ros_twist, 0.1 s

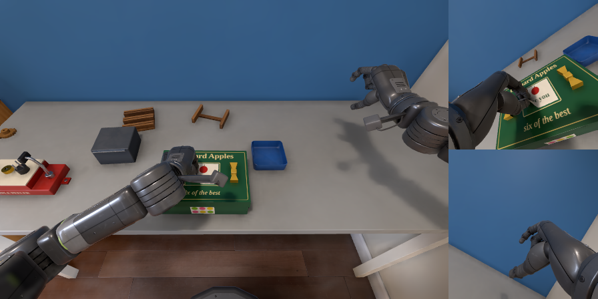R 599 -361 262, 78 8 -62, 62 6 79, 46, tips 15 -7 124, 21 68 125, 5 41 64, -10 38 59, -22 37 54. L 427 86 103, 23 -7 -97, -97 -4 -23, 0, tips 15 -40 124, 24 -53 126, 7 -54 125, -10 -43 56, -22 -42 51. Base. Head 0 46. Camera 94 -2 572, 66 0 -75, 0 -100 0

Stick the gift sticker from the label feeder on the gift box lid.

right_twist: {linear: {x: 0.000, y: 0.000, z: 0.000}, angular: {x: 0.00, y: 0.00, z: 0.00}}
right_gripper: {position: 0.046}
right_thumb: {thumb_x: 0.000, thumb_y: 0.000, thumb_z: 0.000}
right_index: {index_x: 0.000, index_y: 0.000, index_z: 0.000}
right_middle: {middle_x: 0.000, middle_y: 0.000, middle_z: 0.000}
right_ring: {ring_x: 0.000, ring_y: 0.000, ring_z: 0.000}
right_little: {little_x: 0.000, little_y: 0.000, little_z: 0.000}
left_twist: {linear: {x: 0.018, y: -0.001, z: -0.009}, angular: {x: 0.10, y: 0.59, z: -0.04}}
left_gripper: {position: 0.003}
left_thumb: {thumb_x: -0.001, thumb_y: 0.011, thumb_z: 0.000}
left_index: {index_x: 0.000, index_y: 0.000, index_z: 0.000}
left_middle: {middle_x: 0.000, middle_y: -0.014, middle_z: -0.006}
left_ring: {ring_x: 0.000, ring_y: 0.000, ring_z: 0.000}
left_little: {little_x: 0.000, little_y: 0.000, little_z: 0.000}
cmd_vel: {linear: {x: 0.000, y: 0.000}, angular: {z: 0.00}}
head: {pan: 0.00, tilt: 0.00}
